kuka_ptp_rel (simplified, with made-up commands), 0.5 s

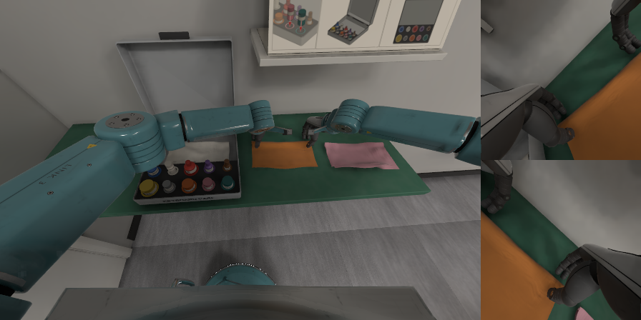R joints 93 50 -101 95 -130 51 -118, 608 -265 24, -1 0 -100, 100 1 -1, 30, tips 15 25 124, 21 69 125, 4 69 125. L joints 87 -3 -93 65 43 -71 78, 607 -65 24, -2 0 -100, -100 -1 2, 30, tips 15 -24 124, 21 -69 125, 4 -69 125. Torso joints 224. Base. Camera 176 0 488, 59 0 -81, 0 -100 0

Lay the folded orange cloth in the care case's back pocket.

R: PTP_REL {A1 -0.41, A2 -0.12, A3 -0.04, A4 -0.20, A5 -0.43, A6 -0.27, A7 0.25}
L: PTP_REL {A1 -0.41, A2 -0.16, A3 -0.13, A4 -0.50, A5 -0.32, A6 0.41, A7 -0.01}
L: GRIP(30.1)
